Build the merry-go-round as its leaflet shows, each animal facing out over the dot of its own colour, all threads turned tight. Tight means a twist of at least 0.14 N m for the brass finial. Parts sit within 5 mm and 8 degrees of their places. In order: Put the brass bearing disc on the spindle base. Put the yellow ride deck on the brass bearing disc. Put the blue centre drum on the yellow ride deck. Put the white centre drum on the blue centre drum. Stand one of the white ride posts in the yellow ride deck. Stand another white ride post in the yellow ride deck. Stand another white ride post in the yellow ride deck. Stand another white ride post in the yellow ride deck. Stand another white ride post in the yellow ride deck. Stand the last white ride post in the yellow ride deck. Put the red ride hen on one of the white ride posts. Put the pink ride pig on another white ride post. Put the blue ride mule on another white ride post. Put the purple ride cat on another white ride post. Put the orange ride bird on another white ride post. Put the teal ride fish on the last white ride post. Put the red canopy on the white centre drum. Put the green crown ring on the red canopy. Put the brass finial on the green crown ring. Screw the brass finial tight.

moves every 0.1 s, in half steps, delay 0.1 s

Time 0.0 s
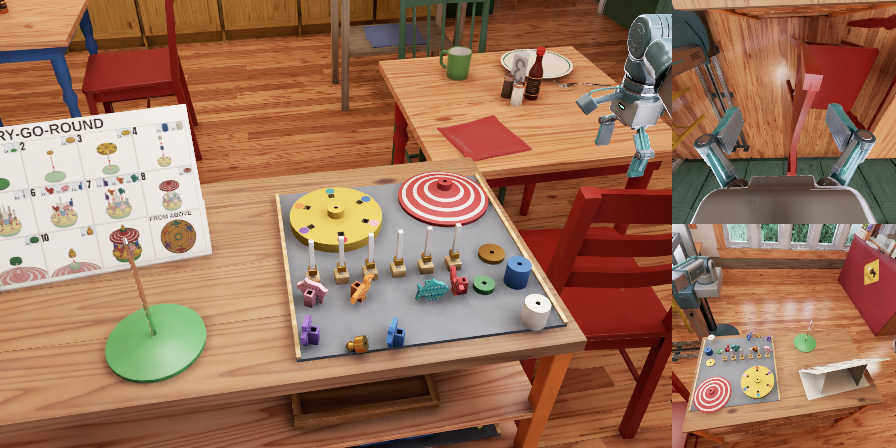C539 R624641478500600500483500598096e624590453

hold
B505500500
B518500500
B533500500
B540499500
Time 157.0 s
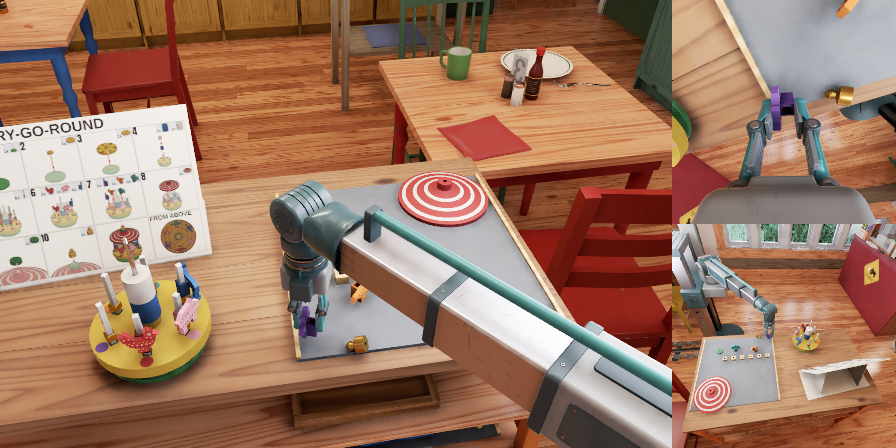C539 R484677416500600500599500483024e502622399

R413418462500472500500
R389434452498464500500
R378448447498460500500
R374456445498460500500
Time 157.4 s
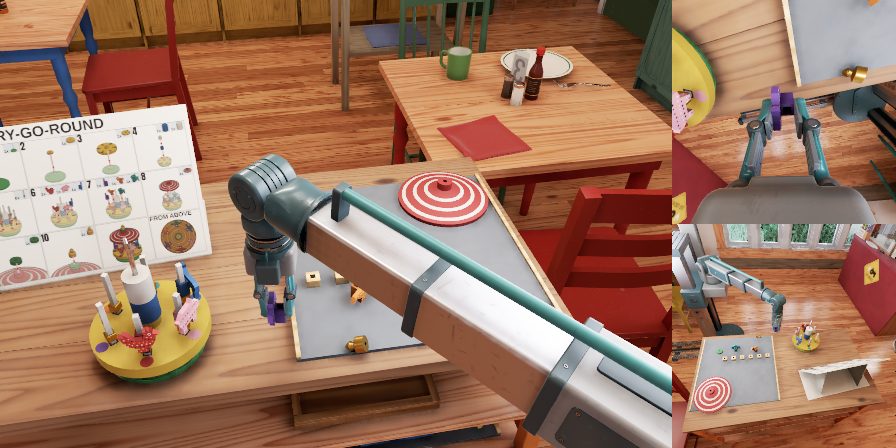C539 R470663411500600500600500499024e491610395

R374458445500460500500
R374458445500460502500
R372458445500458502500
R372460445500458502500
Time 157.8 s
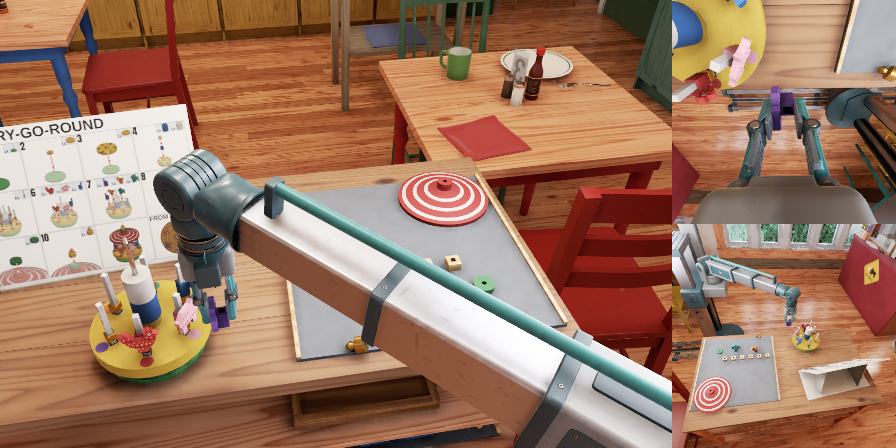C539 R449656402500600500598500522024e472603388

R371460449500458500500
R370458463500458500500
R369458484500460500500
R374462521498462500500
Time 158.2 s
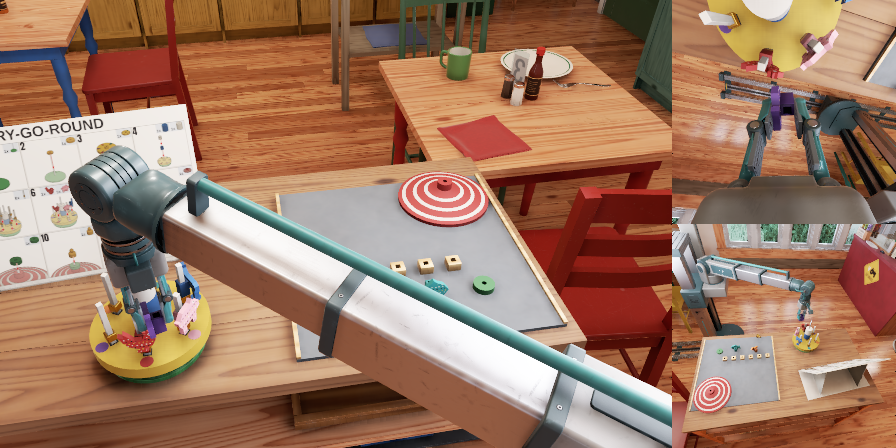C539 R428649394500600501589499545024e452597382

R386466554498468500500
R405474569500474500500
R425482569500480502500
R448498550500486502500
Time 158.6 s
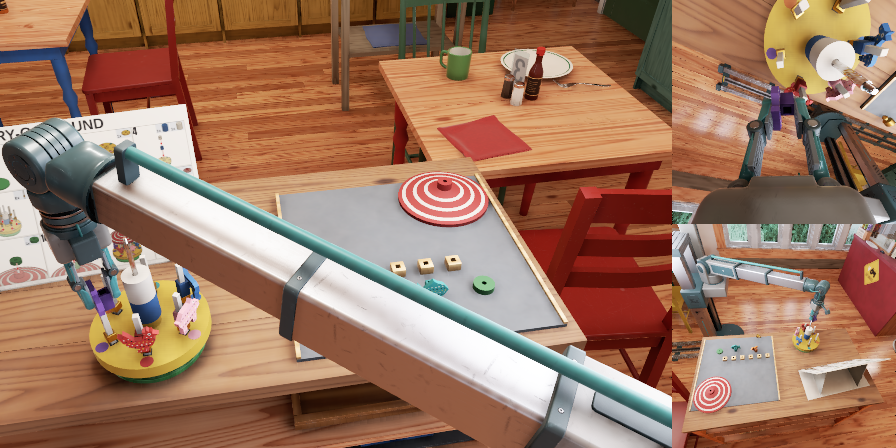C539 R410644402501600500580500560024e433591389

R469512534
R487516517500496500500
R496512506
hold
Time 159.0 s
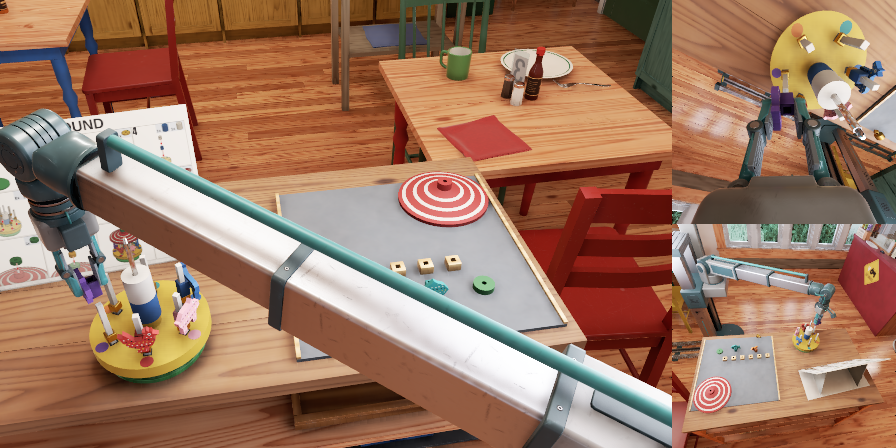C539 R405645408500600500577500564024e426592395

hold
R500500500
hold
R500502500
R500506500
R500512498
R500514498
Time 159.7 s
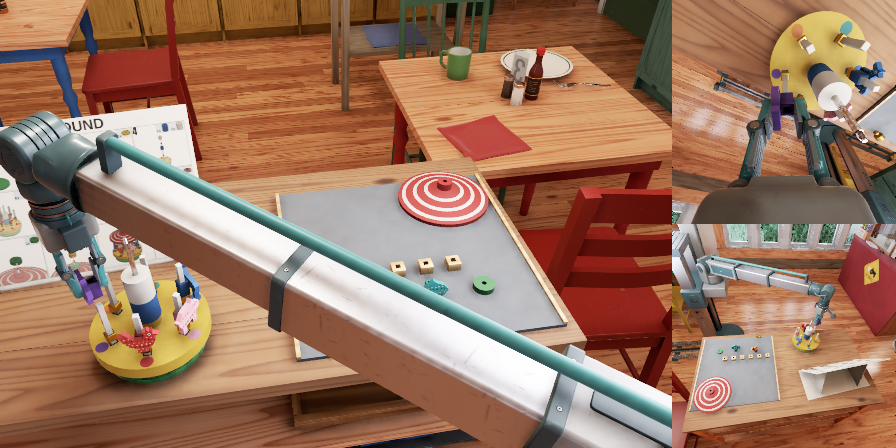C539 R405646407500600500577500564024e426593395

R500514498
R498514498
R498514498
R498516498
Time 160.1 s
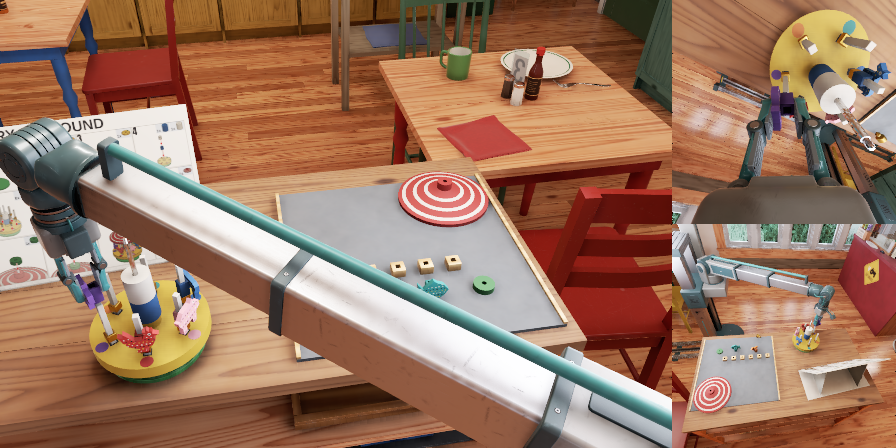C539 R405648407500600500577500564024e426595395

R500516500
R500516500
R500512500
R500508500
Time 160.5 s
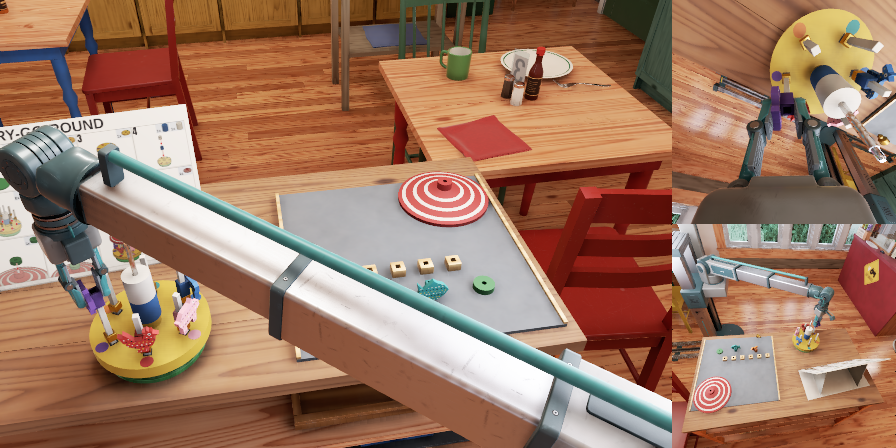C539 R404651407500600500577500564024e426597395

hold
hold
hold
R500516500
R500532500
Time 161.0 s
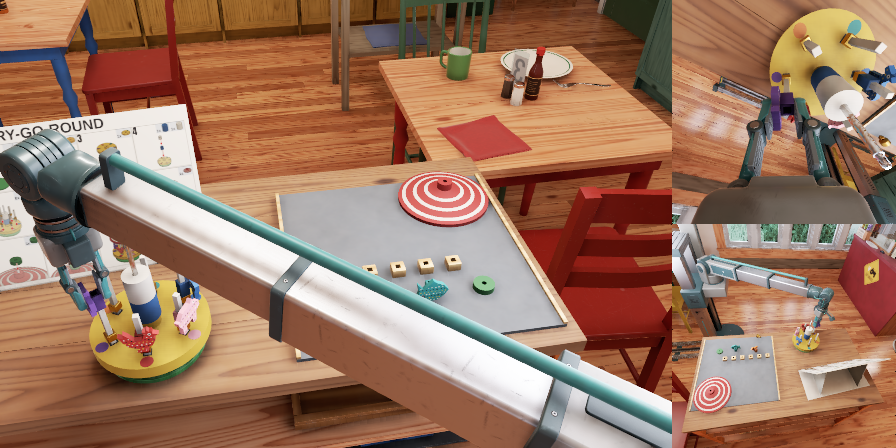C539 R404652407500600500577500564024e426598395

R500552500
R500562500
R500560500
R500554500
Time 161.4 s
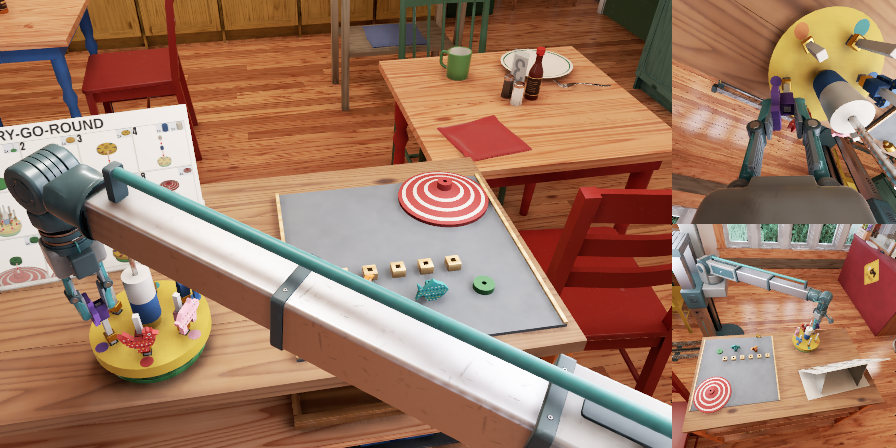C539 R404658407500600500577500564024e426604395

R500538500
R500526500
hold
hold
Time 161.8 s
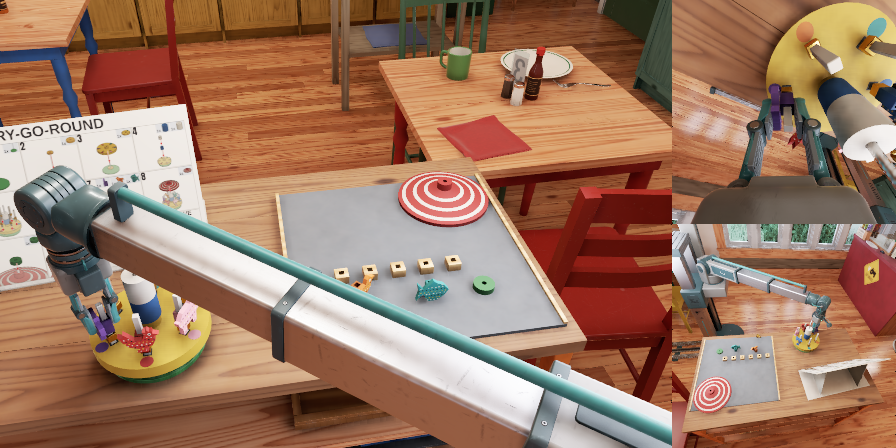C539 R404666407500600500577500564024e426610395

hold
hold
R500500500500498500510
hold
hold
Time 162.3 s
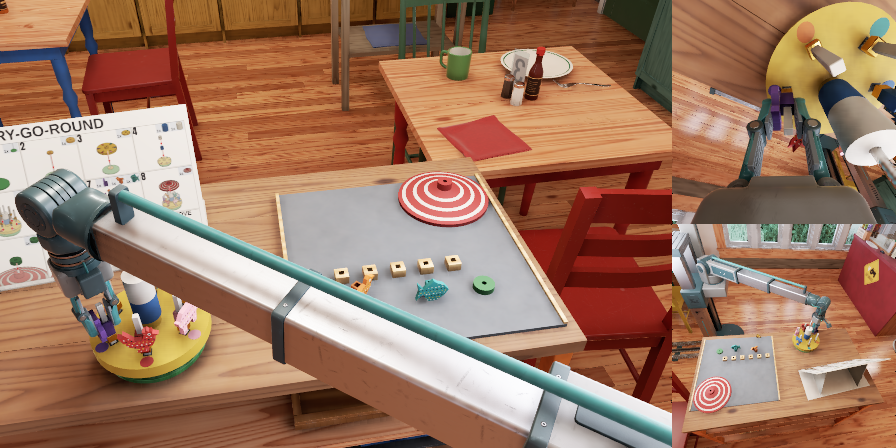C539 R404667407500600500577500564024e426611395

hold
R500498500
R500480500
R502458500
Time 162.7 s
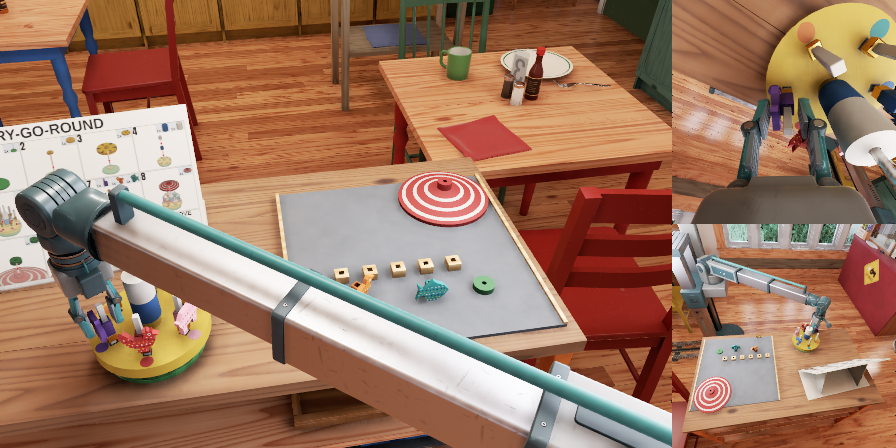C539 R404667407500600500576500565034e426611395

R502426498
R506402494500496500500
R528400480500482500500
R555416464500466500500
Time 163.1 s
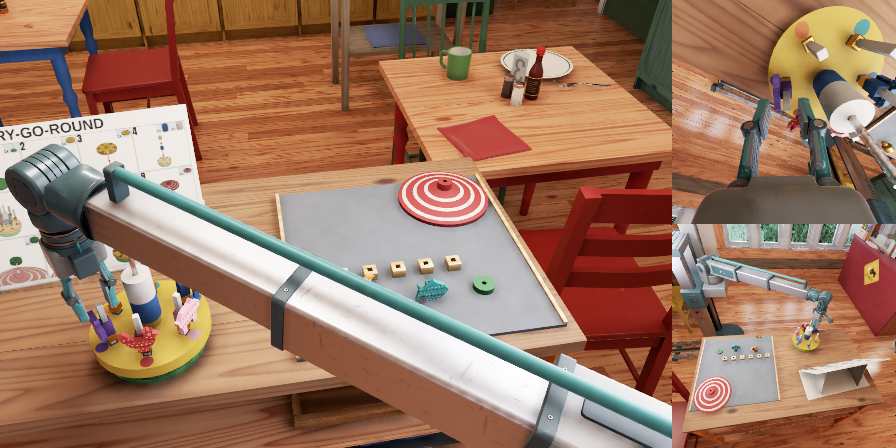C539 R405655407500600500576500565034e426603395

R584458446500448500500
R603496439500436500500
R618526450500428500500
R624538473500426500500
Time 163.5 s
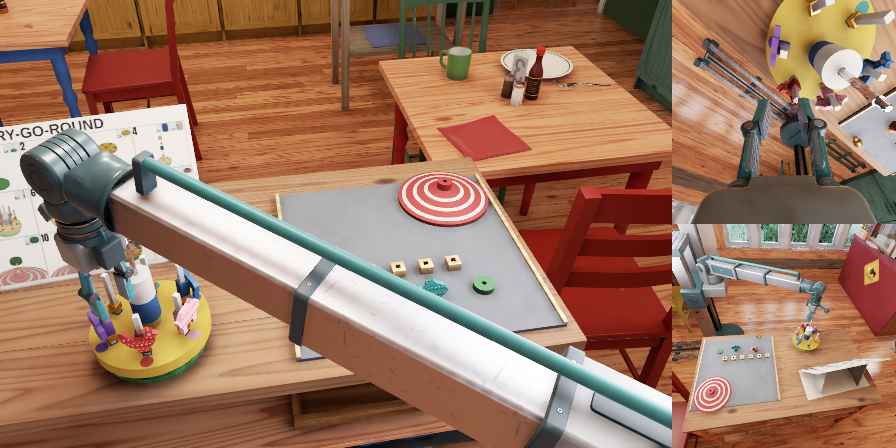C539 R418648398500600500554500584034e437594388

R628540507500430500500
R626536537500436500500
R622532559500442500500
R619530571500446498500
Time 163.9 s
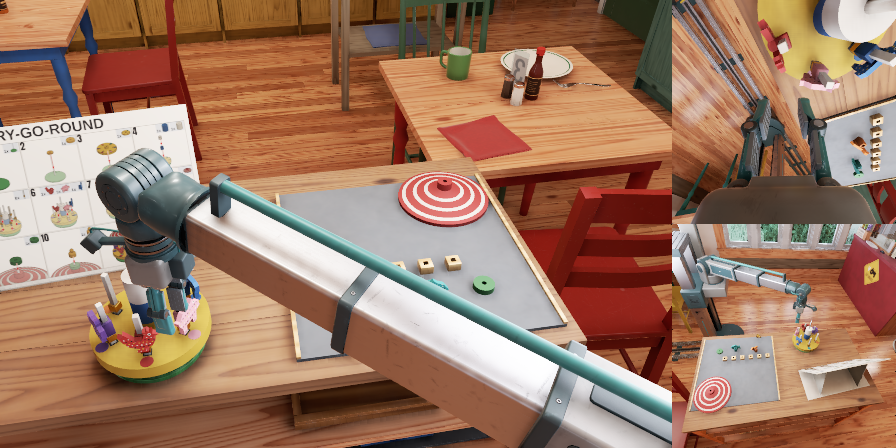C539 R439654399499600500518500598034e458600385

R617530575500448498500
R617530577500448498503
R617530577500448500500
R617530579500448500500
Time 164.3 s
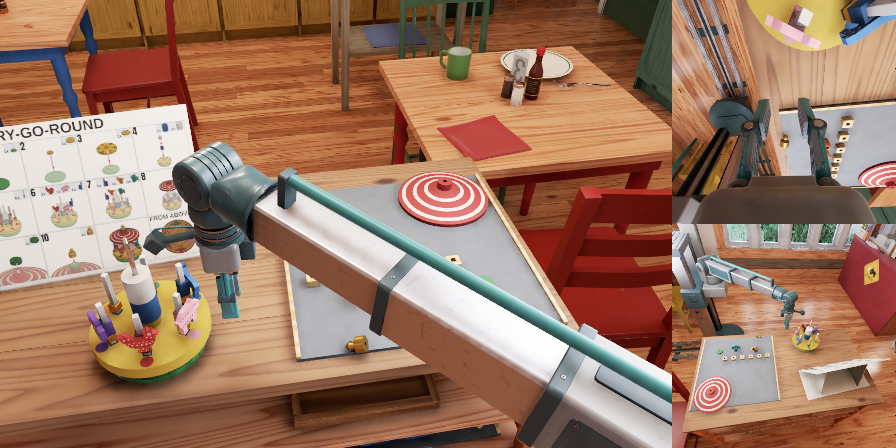C539 R458659411500600500488500599035e475604395

R617528577500448500500
R617528579502448498500
R617530577502448498500
R617530577502448498500
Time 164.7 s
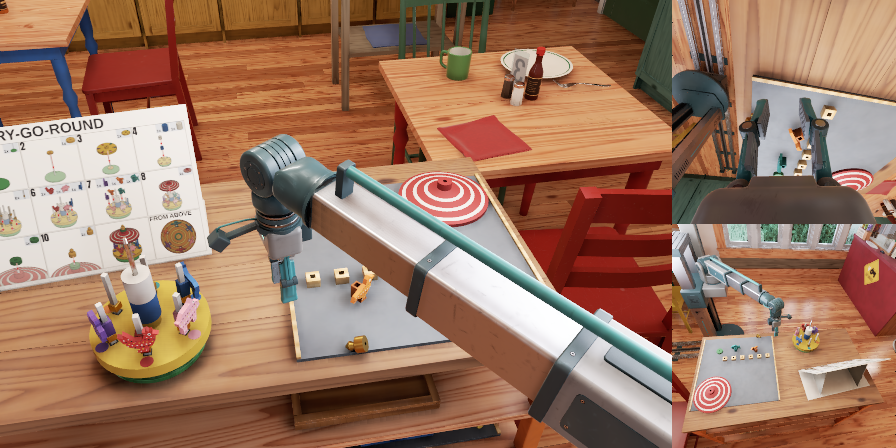C539 R477664424500600500460500591037e493609405

R615530576500450500500
R613528574500450500500
R601526567500456500500
R584524556500462500500
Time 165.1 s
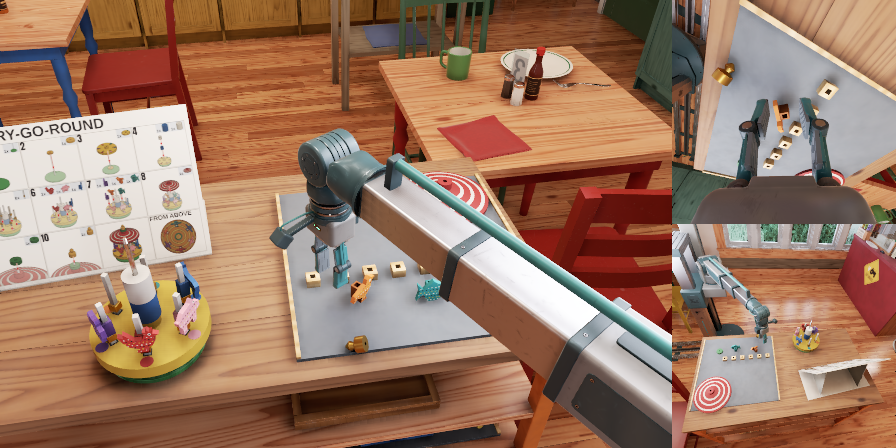C539 R496669436500600500435500576037e510613415

R557528538500474498500
R534530523502484498500
hold
R506512504
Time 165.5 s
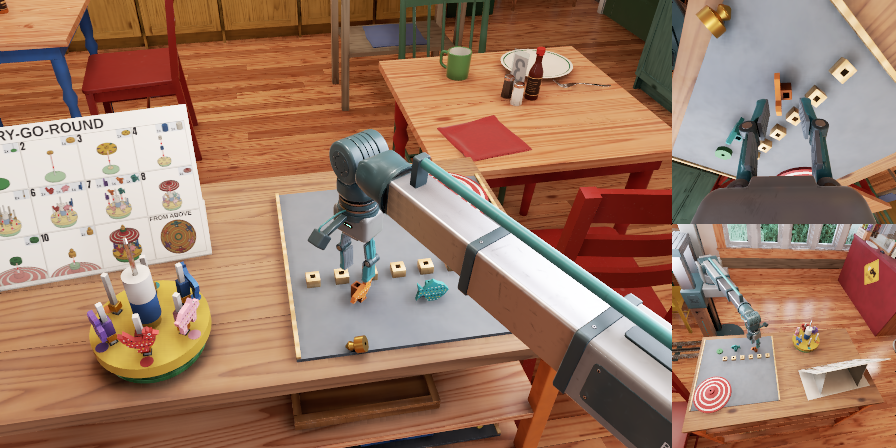C539 R506673442500600500425500566037e520617422

R502504500500500500500
R500502500
hold
hold
R500516500
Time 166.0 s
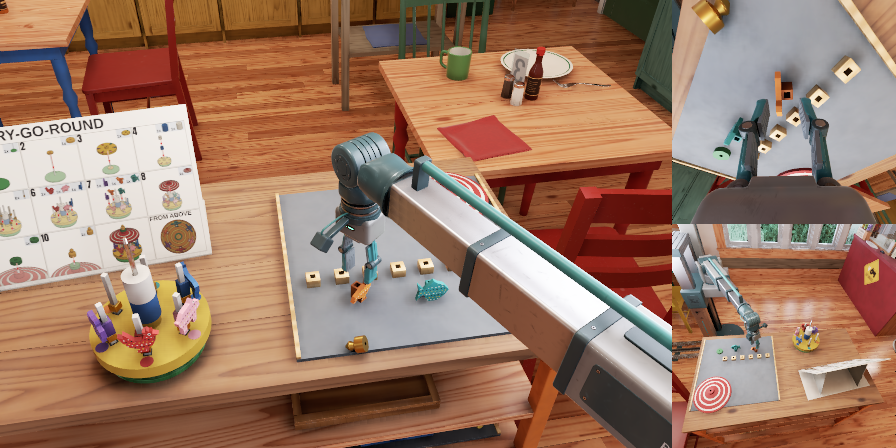C539 R506674442500600500424500566037e520618422

R500534502
R500554502
R500562502
R500554500
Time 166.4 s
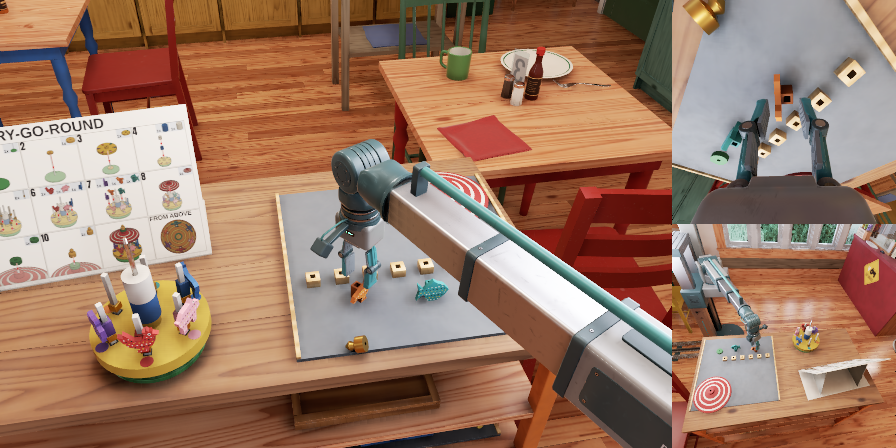C539 R506678443500600500425500566037e520622422

R500542500
R500526498
R500512500
hold
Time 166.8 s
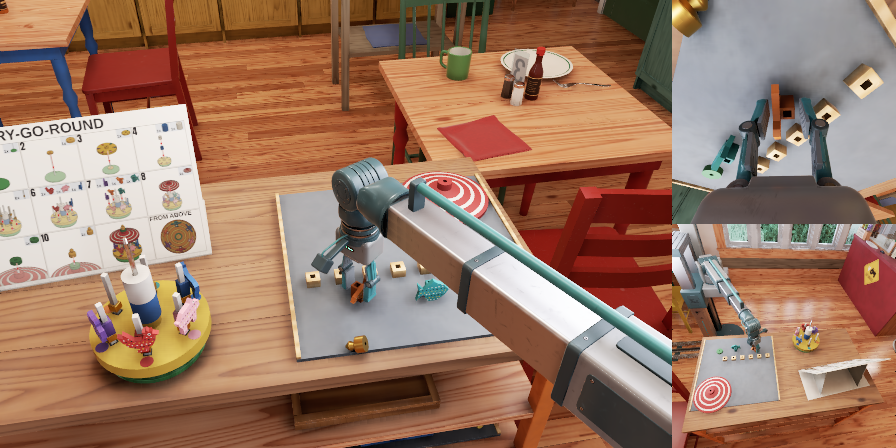C539 R506686443500600500425500566037e520628422

R500500500500500500477
hold
hold
hold
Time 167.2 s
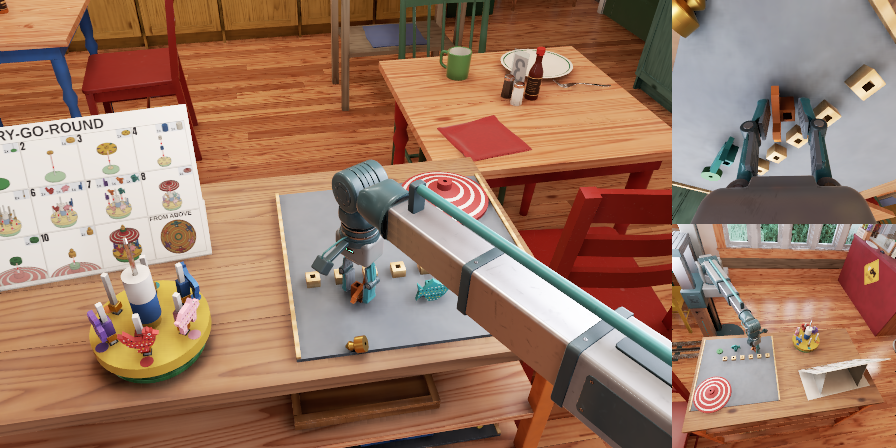C539 R506687443500600500425500566030e520629422

hold
hold
hold
hold
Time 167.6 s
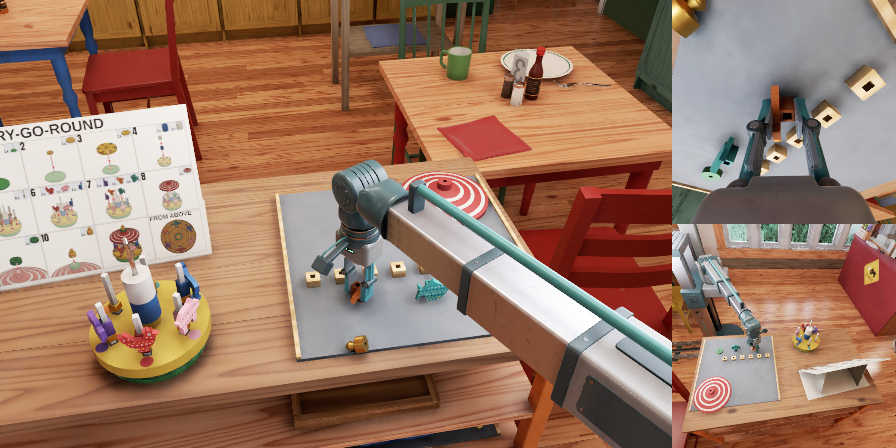C539 R506687443500600500425500566024e520629422

R500482500
R496460500500502500500
R480438501500516500500
R456430501500532500500
R426438503500554500500
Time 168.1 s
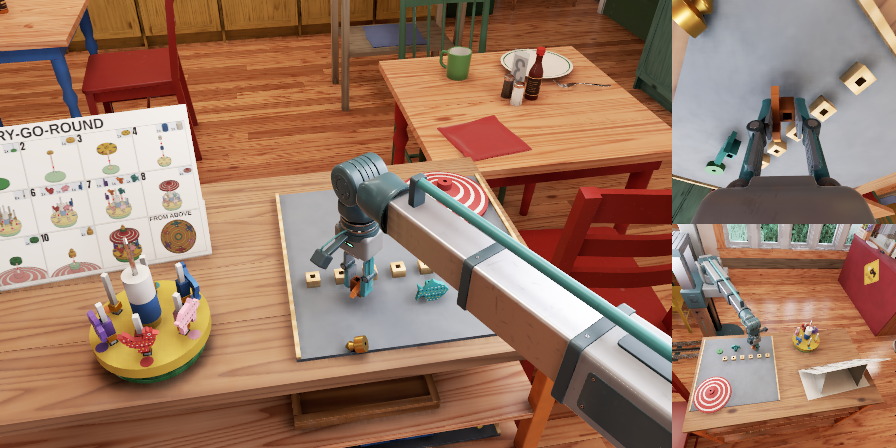C539 R505682443500600500426500567024e520625422

R403450505500570500500
R387460504500582500500
R379464503500588500500
R377464503500592502500
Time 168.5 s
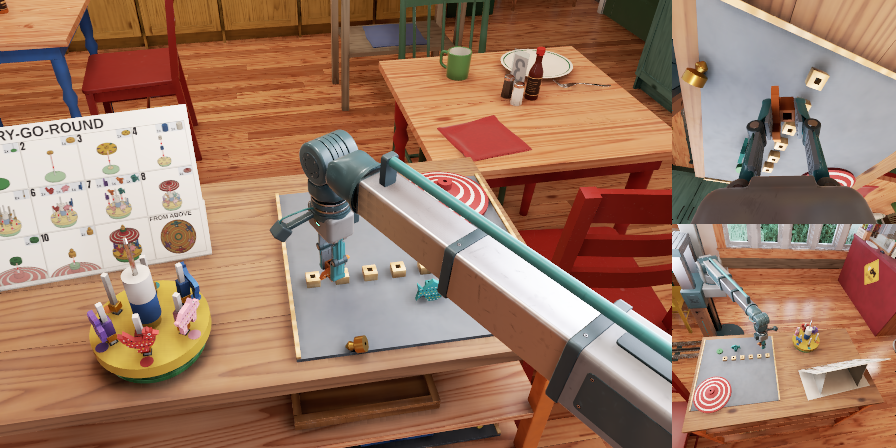C539 R492673443500600500453500588024e507617423

R377464505500592502500
R375464505500592502500
R375464505500592500500
R375464503500592500500
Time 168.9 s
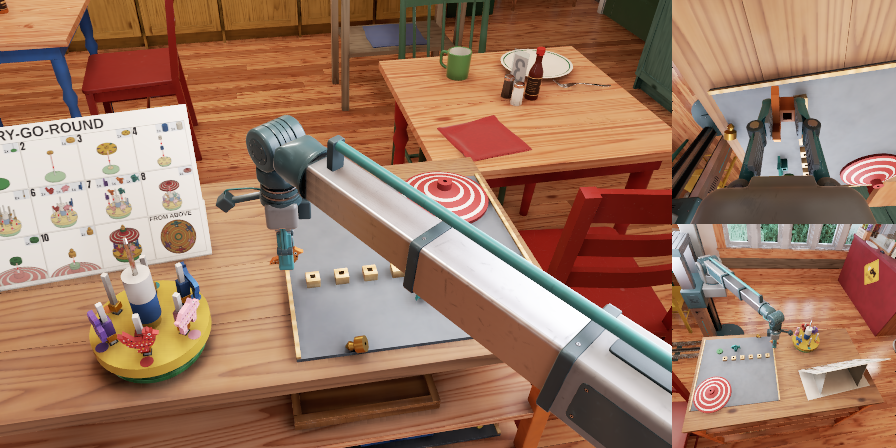C539 R472667444500600500503500600024e488611426

R377464503500592500500
R377464503500592502500
R377464505500592502500
R375466503500592502500
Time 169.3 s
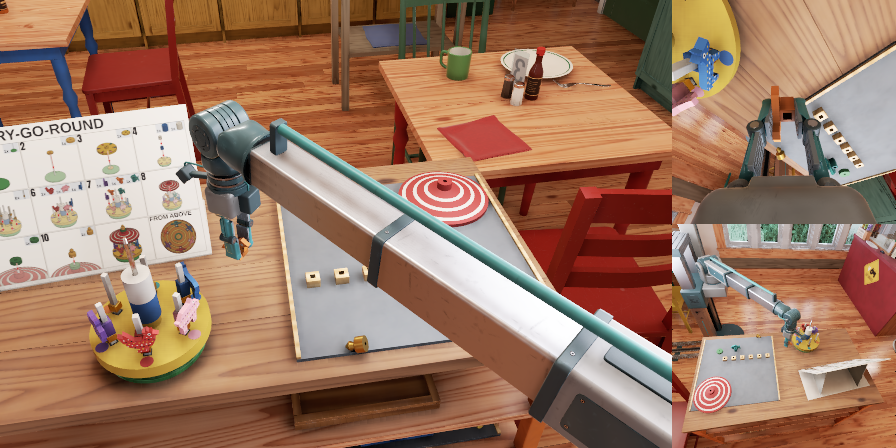C539 R451661445501600500552500585024e469606428

R375466503500592500500
R375464503500592500500
R378464499500592500500
R381462483500592502500
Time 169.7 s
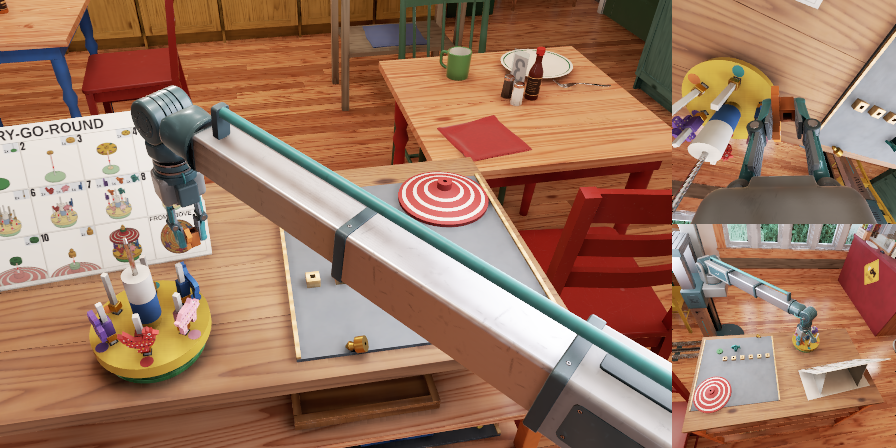C539 R431655446500600500588500548024e450601430

R386464462500590502500
R401468431500584502500
R416472410500574500500
R435478405500562500500
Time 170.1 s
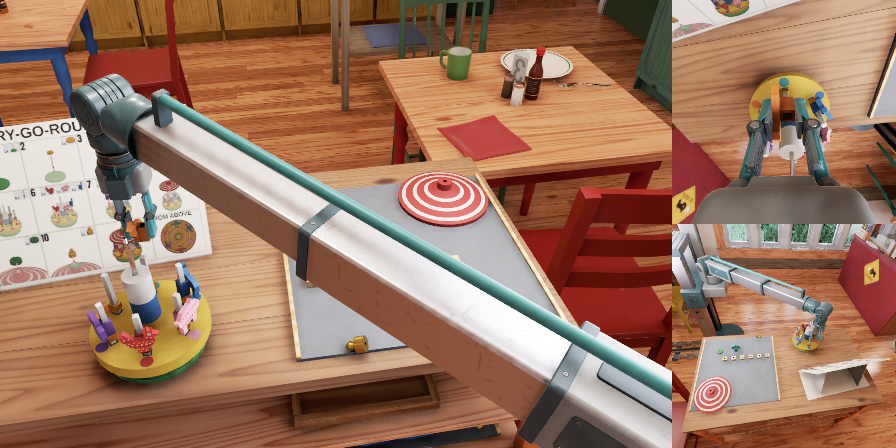C539 R412649441500600500600500500024e432595426

R452484414500548500500
R468500440500532500500
R483512463500520500500
R491516483
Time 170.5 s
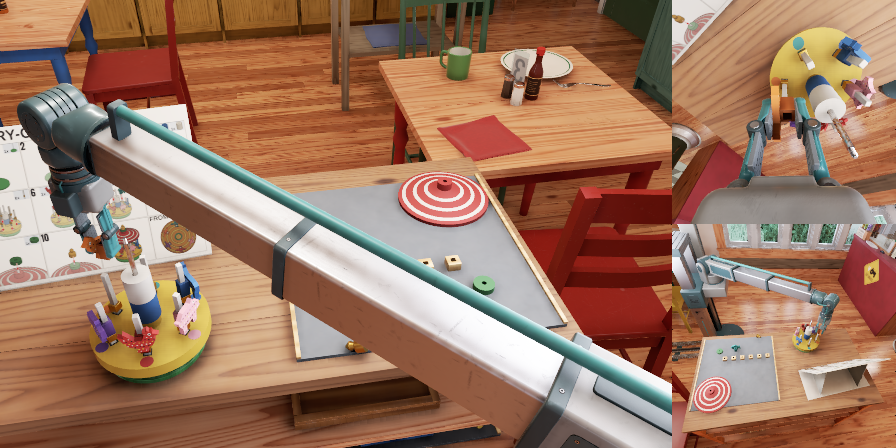C539 R403646427500600500595500470024e424593413

R496510494
hold
hold
hold
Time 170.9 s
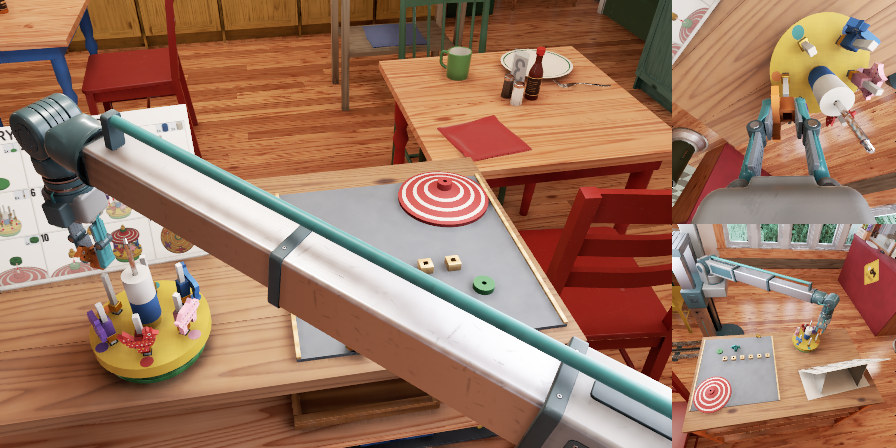C539 R402648425500600500594500465024e423594411

R500502500
R500506500
R498510500
R498512498
R498514498500502500500
R498514498
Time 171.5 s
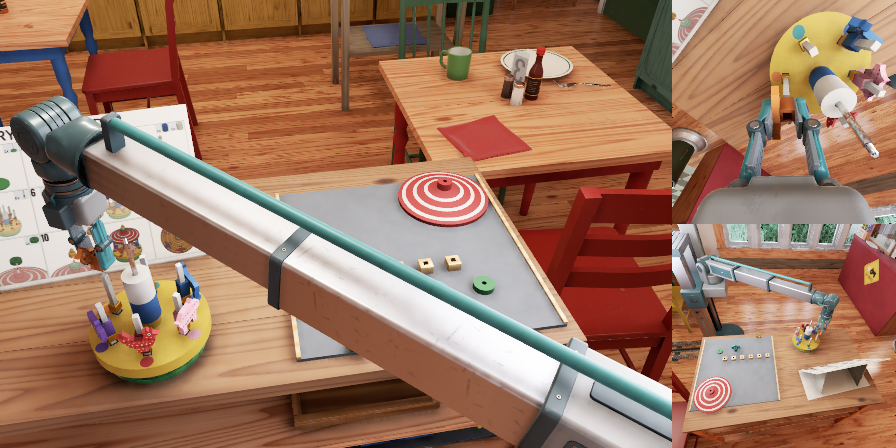C539 R402649425500600500594500466024e422596411

R498516498
R498516498
R500516498
R500514500
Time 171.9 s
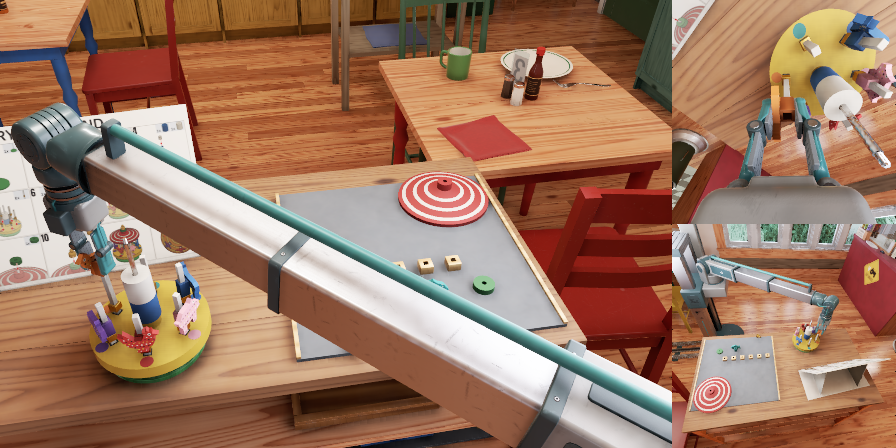C539 R401652424500600500594500465024e422598411

R500512500
R500508500
R500504500
hold
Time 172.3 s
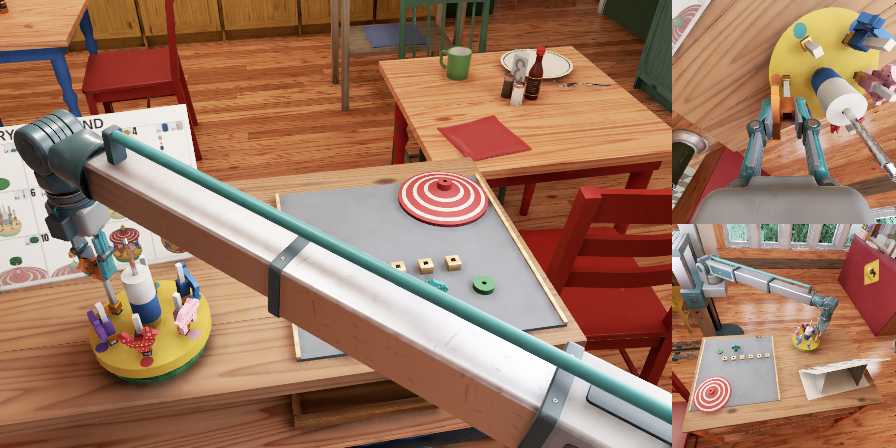C539 R401654424500600500594500465024e422600411

hold
R500514500
R500532500
R500552500
R500564500
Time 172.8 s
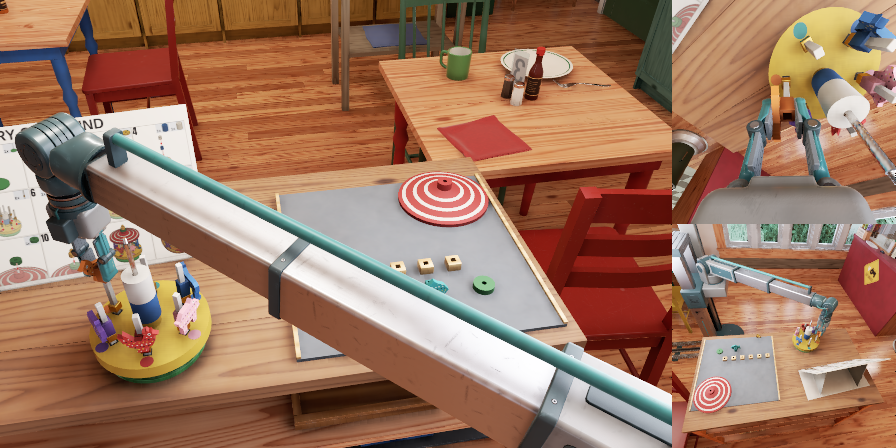C539 R401656424500600500594500465024e422602411

R500564500
R500554500
R500538500
R500526500
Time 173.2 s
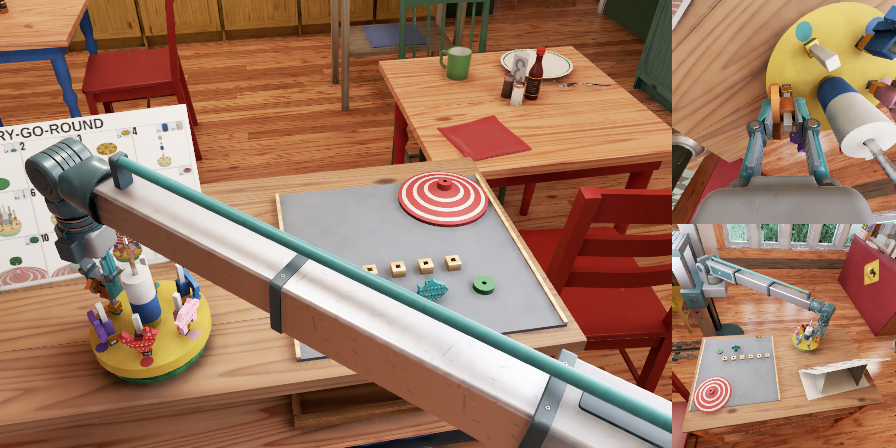C539 R401666424500600500594500465024e422610411

R500514500
hold
hold
hold
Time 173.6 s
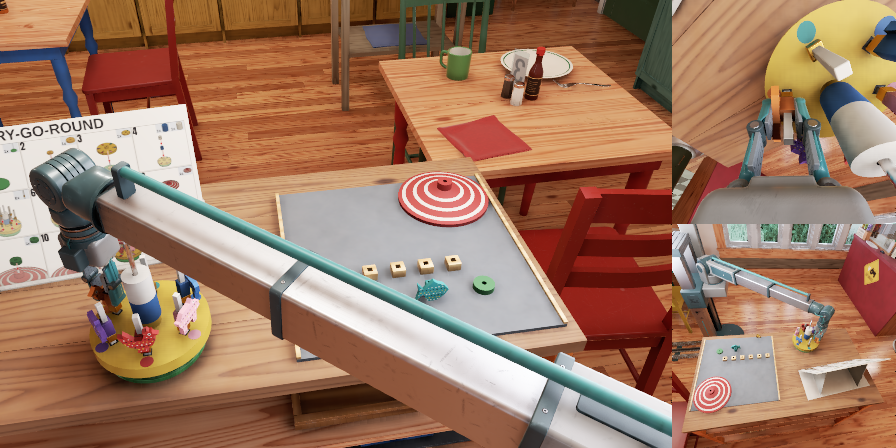C539 R401669424500600500594500465024e422613411

R500500500500500500510
hold
hold
hold
hold
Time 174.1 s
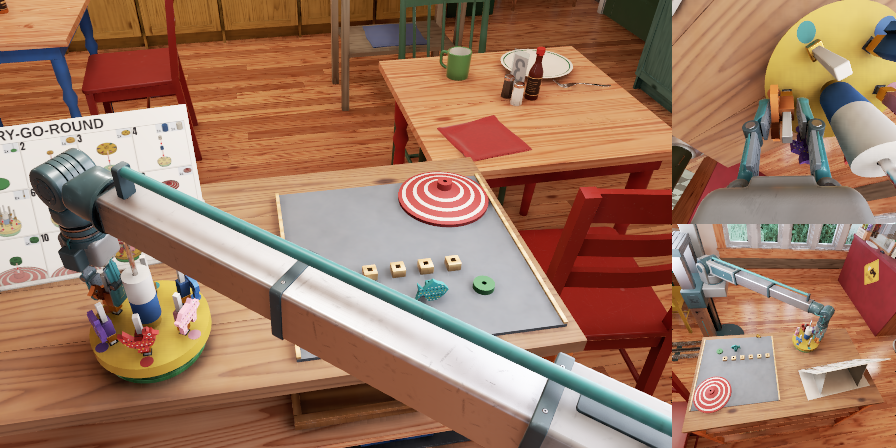C539 R401669424500600500594500465034e422613411

hold
R500488500
R500468500
R500436500
R500406500
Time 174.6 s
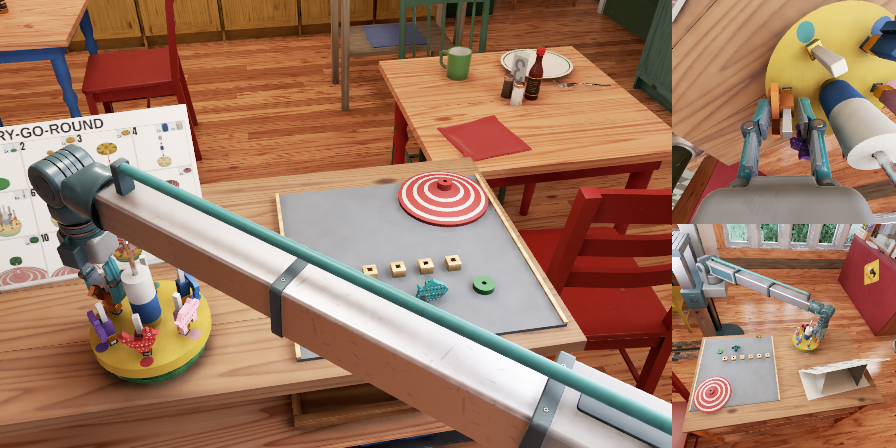C539 R401667424500600500594500465034e422612411

R507392515500506500500
R521392538500516500500
R539424567500528500500
R557468594500538500500
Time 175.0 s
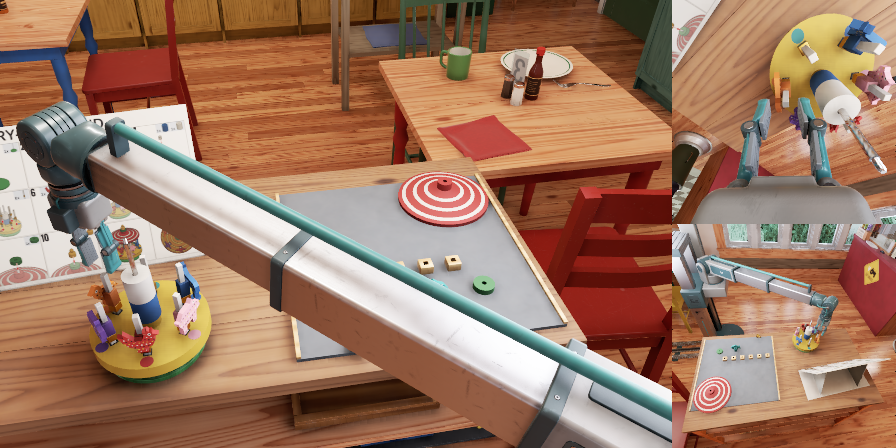C539 R403650427500600500592500460034e423598412

R575510600500544500500
R596534593500544500500
R615538569500542500500
R633534542500536500500
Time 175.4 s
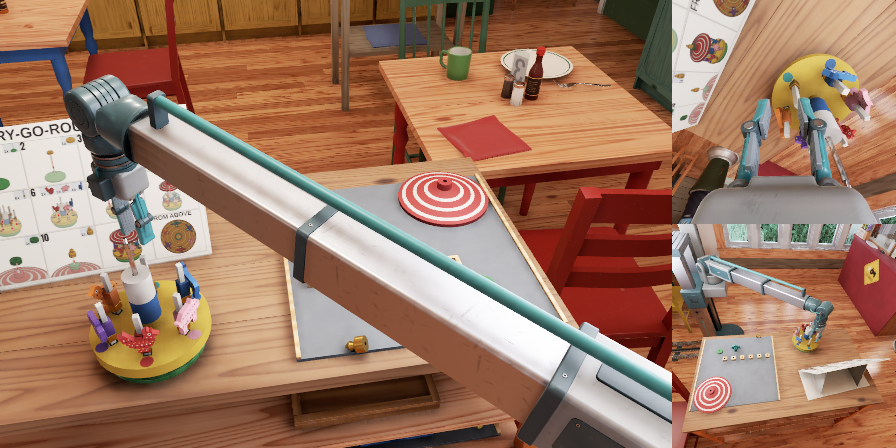C539 R416650443500600500580500440034e433595426

R643528518500530500500
R648526505500526500500
R648524499500526500500
R649524497500526500500
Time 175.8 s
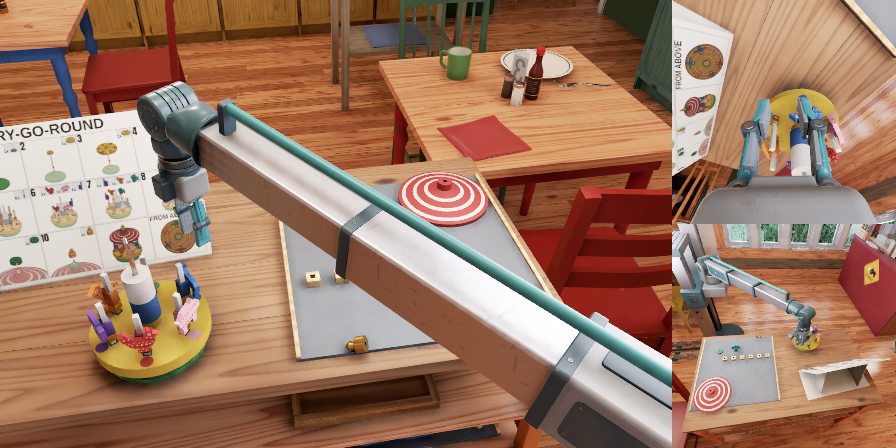C539 R439655446500600500568500427034e454600430

R647524497500526500500
R647524497500524498500
R647524497500524498503
R649522497500524498500
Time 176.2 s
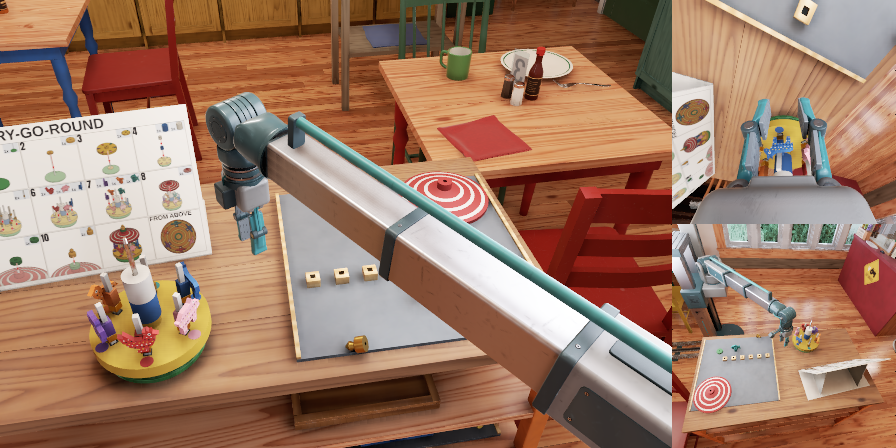C539 R463659445500600500557500418034e478604428

R649522497500524500500
R649524497500526500500
R647524497500526500500
R647524497500526498500
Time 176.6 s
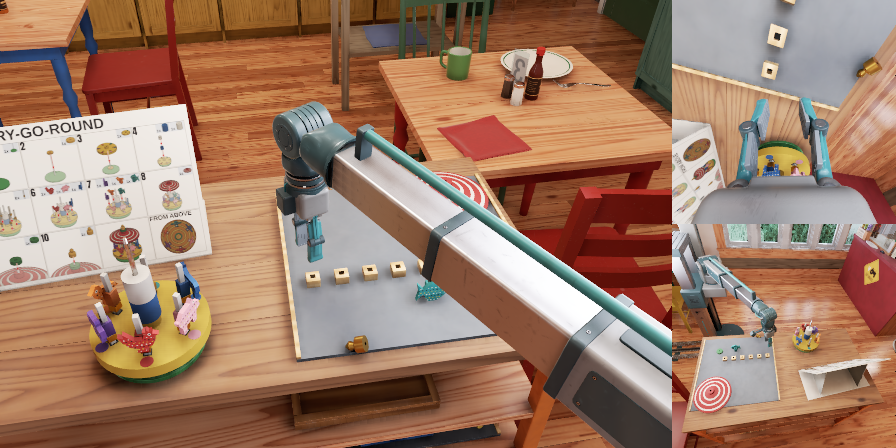C539 R487663445499600500545500410037e500608426

R647524497500524498500
R649524497500524498500
R649524497500524500500
R647522497500524500500
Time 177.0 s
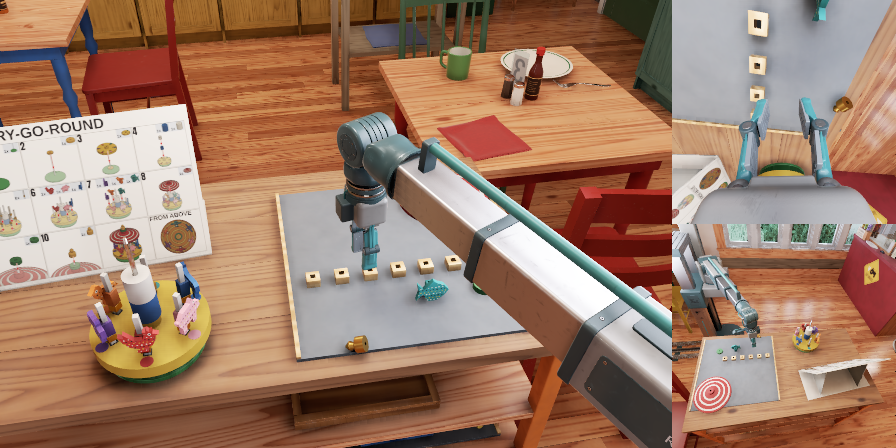C539 R511667444500600500532500405037e522611423

R639522498500524500500
R622520499500522498500
R594522499500516498500
R560528498500510498500
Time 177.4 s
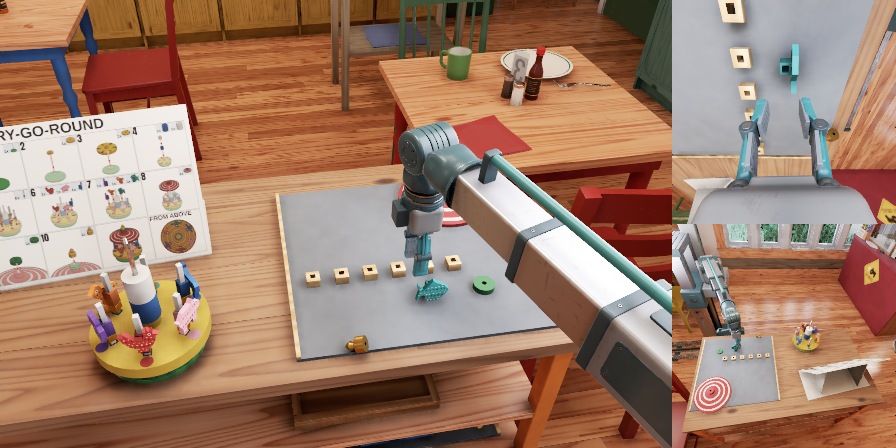C539 R533670443500600500519500402037e543615421

R532526498
R512518499
R504508500
hold
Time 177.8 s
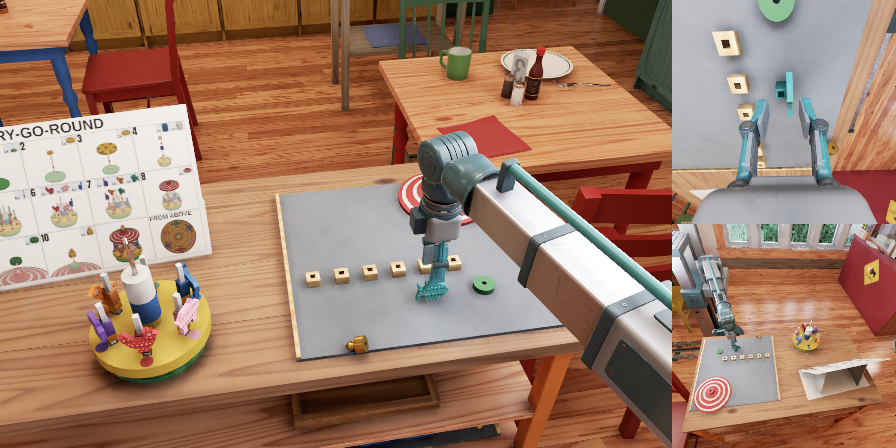C539 R539674443500600500516500401037e550618421

hold
hold
R500516500
R500534500
R500554500
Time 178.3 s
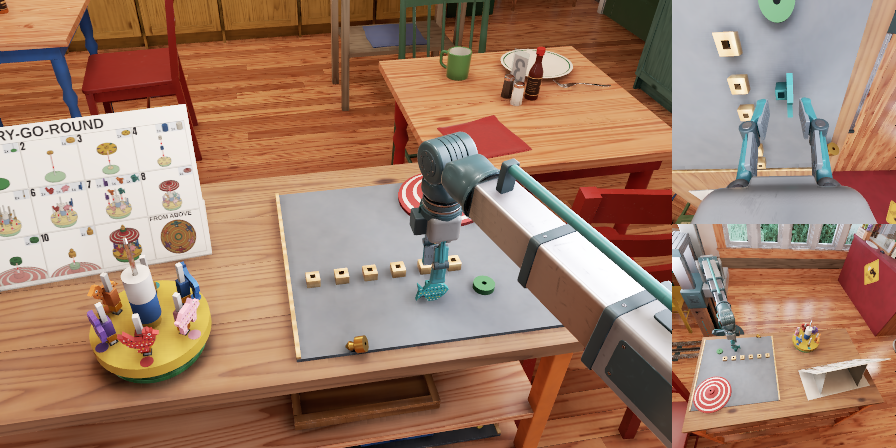C539 R539675443500600500516500401037e550619421

R500562500
R500556500
R500544500
R500526500
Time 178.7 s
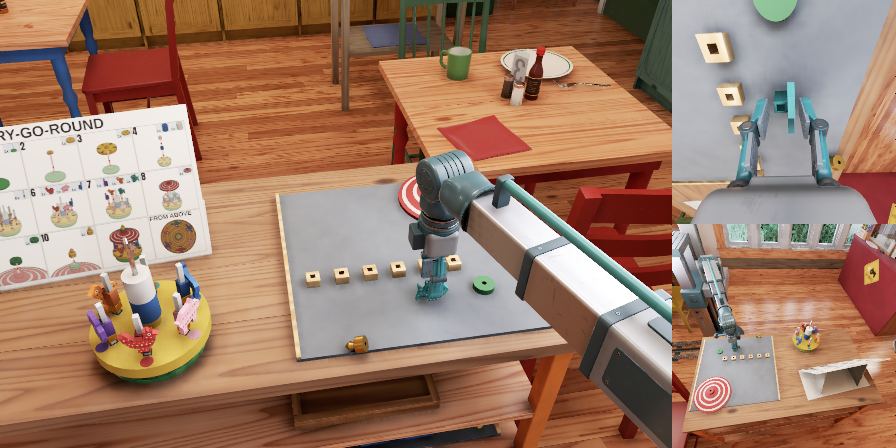C539 R539684443500600500516500401037e550626421

hold
hold
R500500500500500500477
hold
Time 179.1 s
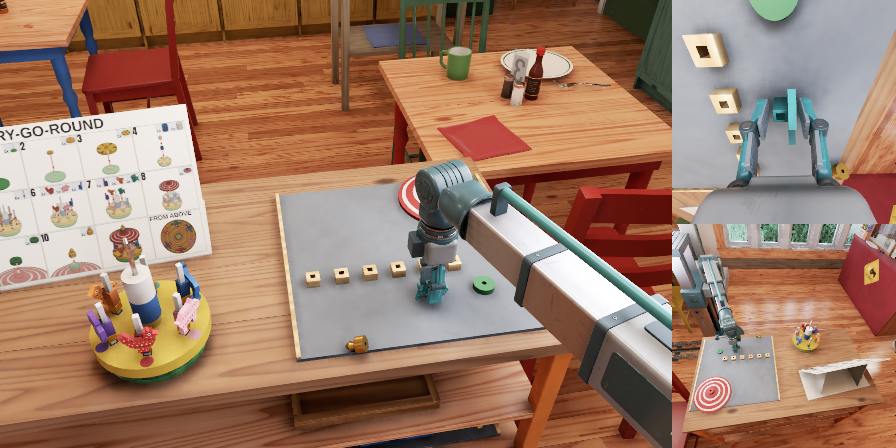C539 R539687443500600500516500401037e550629421

hold
hold
hold
hold
